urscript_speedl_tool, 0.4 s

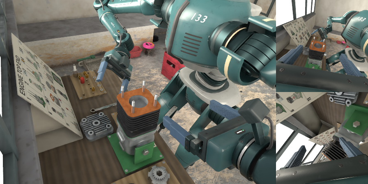R -64 446 572, -17 35 -92, 66 74 16, 99. L 131 293 299, -44 26 86, 89 0 46, 110. Base. Camera 1366, 4 63 78, 100 -6 0

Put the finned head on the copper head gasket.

speedl(in_tool([0.042, 0.013, 0.023, -0.02, 0.48, 0.54]), a=5) # right
rq_move(0) # right
speedl(in_tool([0.000, 0.000, 0.000, 0.00, 0.00, 0.00]), a=5) # left
rq_move(1) # left
set_base([0.000, 0.000, 0.000])
